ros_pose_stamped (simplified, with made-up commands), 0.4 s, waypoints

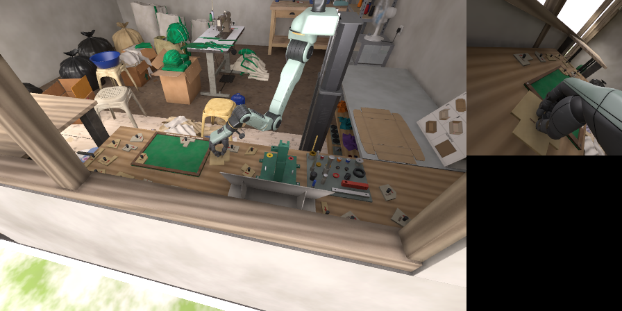R 415 484 85, 0 -1 -100, 95 31 0, 6, tips 20 43 149, 31 67 150, 8 68 150, -13 50 69. Base. Camera 124 1271 886, 19 -69 -70, -97 -24 -2
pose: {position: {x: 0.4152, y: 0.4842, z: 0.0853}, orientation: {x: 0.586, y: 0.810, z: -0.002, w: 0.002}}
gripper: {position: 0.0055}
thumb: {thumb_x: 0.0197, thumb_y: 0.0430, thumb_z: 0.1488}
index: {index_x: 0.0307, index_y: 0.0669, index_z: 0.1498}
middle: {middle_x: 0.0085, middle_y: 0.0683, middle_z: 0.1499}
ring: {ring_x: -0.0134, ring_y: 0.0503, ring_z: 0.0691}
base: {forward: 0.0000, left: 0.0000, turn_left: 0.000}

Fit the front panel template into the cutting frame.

pose: {position: {x: 0.4839, y: 0.5042, z: 0.0865}, orientation: {x: 0.363, y: 0.932, z: 0.002, w: 0.001}}
gripper: {position: 0.0000}
thumb: {thumb_x: 0.0198, thumb_y: 0.0512, thumb_z: 0.1463}
index: {index_x: 0.0300, index_y: 0.0638, index_z: 0.1488}
middle: {middle_x: 0.0082, middle_y: 0.0640, middle_z: 0.1478}
ring: {ring_x: -0.0133, ring_y: 0.0503, ring_z: 0.0690}
base: {forward: -0.0005, left: 0.0000, turn_left: 0.000}
